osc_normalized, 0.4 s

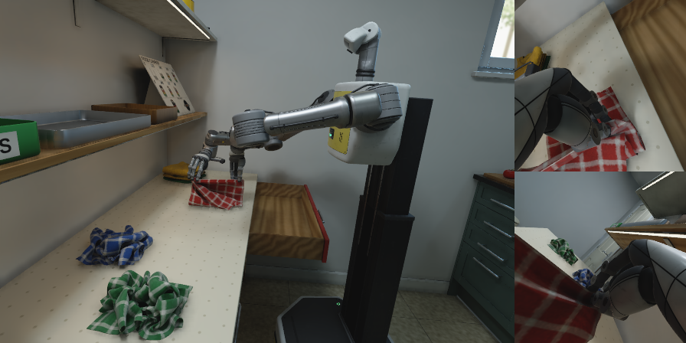R 684 -188 928, 26 59 -76, 5 78 62, 0, tips 19 51 132, 29 60 136, 6 59 135, -12 53 132. L 488 -208 927, -2 17 -98, -10 98 18, 0, tips 18 -47 133, 25 -59 135, 5 -59 135, -11 -53 131. Base. Camera 514 1059 1313, -8 -96 -26, -100 7 7

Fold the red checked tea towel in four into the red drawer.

[0.014, -0.142, -0.068, 0.106, -0.040, 0.044, 1.00, 0.000, 0.000, 0.000, 0.000, 0.000, 0.000, 0.000, 0.000, 0.000, 0.000, 0.000, 0.000, 0.022, -0.152, -0.074, 0.042, 0.000, 0.012, 1.00, 0.000, 0.000, 0.000, 0.000, 0.000, 0.000, 0.000, 0.000, 0.000, 0.000, 0.000, 0.000, 0.000, 0.000, 0.000]
